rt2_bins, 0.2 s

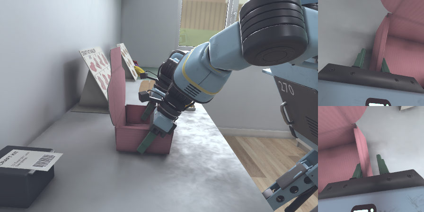R 600 -151 39, 46 1 -89, 2 -100 -1, 33. L 594 110 30, 51 -3 -86, -1 -100 3, 32. Base. Camera 573 792 343, -3 -96 -27, -100 1 6

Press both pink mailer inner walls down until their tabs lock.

0 127 129 121 128 127 128 126 128 128 122 127 127 128 125 128 128 128
